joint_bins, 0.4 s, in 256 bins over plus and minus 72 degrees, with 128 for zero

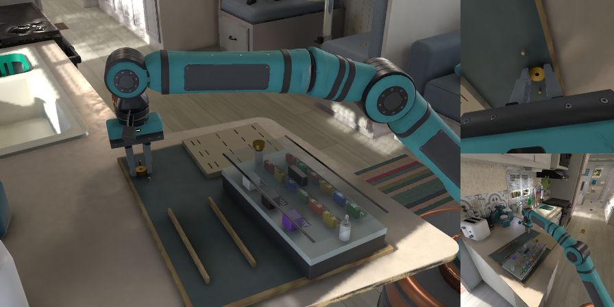R joints 37 39 46 0 95 81, 822 -576 26, 0 0 -100, 88 -48 0, 23. Camera 1342 208 608, -61 -60 -51, -69 73 -3

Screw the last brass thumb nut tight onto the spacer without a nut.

126 124 126 128 134 120 0
